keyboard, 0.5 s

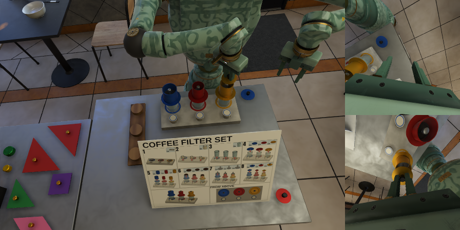R 157 625 540, 12 99 12, -69 0 72, 15. L 373 634 531, 0 100 1, 81 1 -59, 54. Base. Camera 838, -8 85 52, 100 9 0

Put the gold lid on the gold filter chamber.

R> a2 f7 w4 x5
